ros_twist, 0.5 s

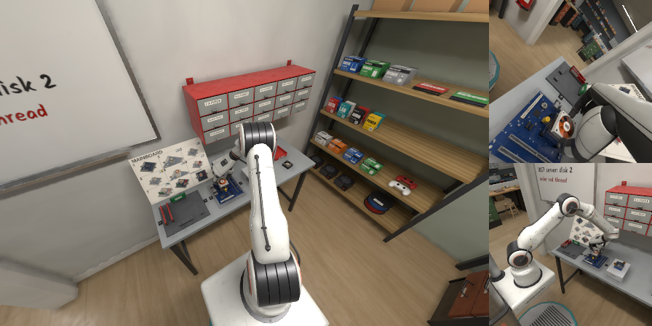R 654 -114 81, 23 3 -97, -2 100 3, 33, tips 21 29 176, 21 103 178, 9 64 89, -15 61 79, -31 60 72. Base. Camera 13 112 881, 61 -37 -70, -52 -85 0

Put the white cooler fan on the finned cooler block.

twist: {linear: {x: 0.000, y: -0.002, z: -0.002}, angular: {x: 0.00, y: 0.00, z: 0.00}}
gripper: {position: 0.017}
thumb: {thumb_x: 0.000, thumb_y: 0.000, thumb_z: 0.000}
index: {index_x: 0.000, index_y: 0.000, index_z: 0.000}
middle: {middle_x: 0.000, middle_y: 0.000, middle_z: 0.000}
ring: {ring_x: 0.000, ring_y: 0.000, ring_z: 0.000}
little: {little_x: 0.000, little_y: 0.000, little_z: 0.000}
cmd_vel: {linear: {x: 0.000, y: 0.000}, angular: {z: 0.000}}
